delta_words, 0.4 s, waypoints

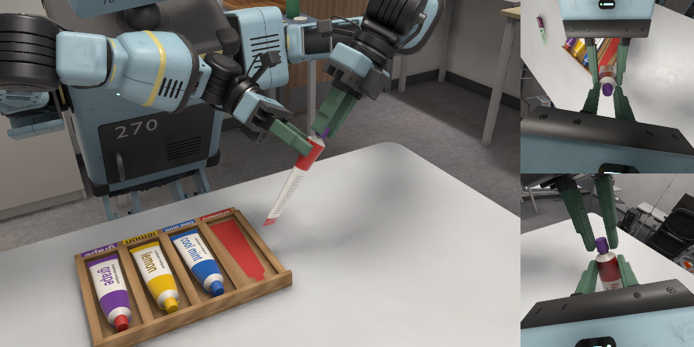R 60 373 695, 72 38 -59, -39 -48 -78, 36. L 87 341 701, -52 82 -24, 56 54 63, 24. Base. Camera 553, -2 51 86, 100 5 0

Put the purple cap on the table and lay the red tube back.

R up 1 tipaway 0 close 6 L left 1 down 1 tipaway 14 ccw 23 tipleft 7 close 15
